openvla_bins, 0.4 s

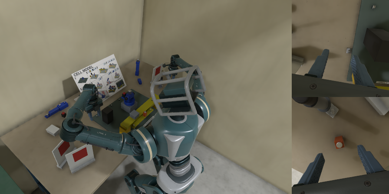R 232 -170 1684, -8 75 65, -24 -65 72, 68. L -319 123 1156, -2 79 61, 69 -43 58, 46. Base. Camera 1029, 9 -75 -65

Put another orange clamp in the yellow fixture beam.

128 128 128 128 128 128 158 68 170 110 112 144 122 108 128 128 128
